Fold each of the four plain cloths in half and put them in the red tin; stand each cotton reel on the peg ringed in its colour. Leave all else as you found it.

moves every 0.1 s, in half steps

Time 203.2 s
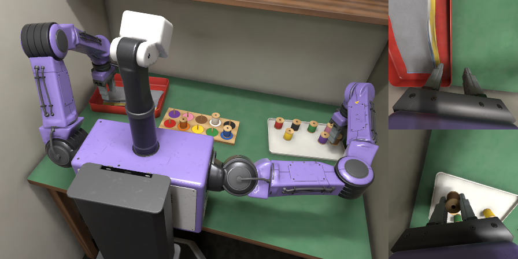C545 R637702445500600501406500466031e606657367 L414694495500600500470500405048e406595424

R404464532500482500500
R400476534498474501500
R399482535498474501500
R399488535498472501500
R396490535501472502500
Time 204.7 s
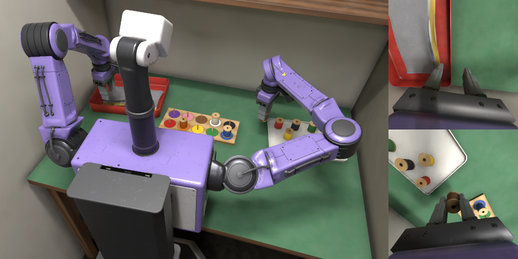C545 R569695467501600500441500419031e601641390 L414694495500600500470500405048e406594424

R396504535501474502500
R397504536501472502500
R397504536501472502500
R397506536499472503500
R395506537501472502500
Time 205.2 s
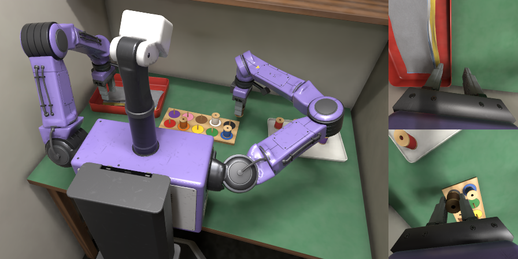C545 R547696475501600500459500409031e592636405 L414694495500600500470500405048e406594424

R395510537501474502500
R395510537501478502500
R400512537501486502500
R406514535501492502500
R414518530
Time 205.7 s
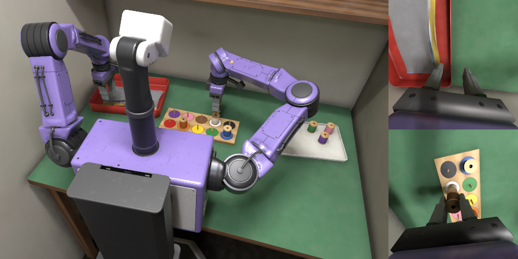C545 R524698482501600500473500404031e580635420 L414694495500600500470500405048e406594424

R427520527
R440524522
R459528515
R475530509
R489524505
